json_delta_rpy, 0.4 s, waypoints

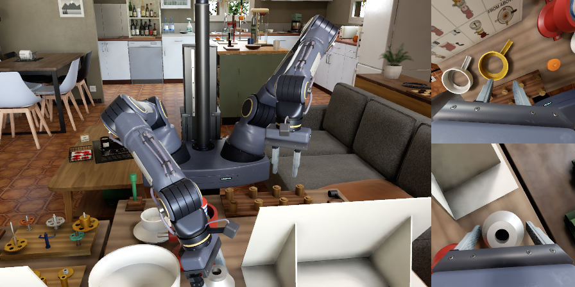R 680 -39 42, 13 32 -94, 92 -39 -1, 100. L 441 178 202, 0 0 -100, -50 -86 0, 42. Base. Camera 1280 -121 614, -93 12 -36, 13 99 0

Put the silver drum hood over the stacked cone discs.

{"right": {"position": {"x": -0.2, "y": 0.1, "z": -0.1}, "rotation": {"roll": -0.1, "pitch": 0.1, "yaw": 0.0}, "grip": 0.63}, "left": {"position": {"x": 0.1, "y": 0.0, "z": -0.1}}, "base": {"forward": 0.1, "left": 0.1, "turn_left": 0.0}}
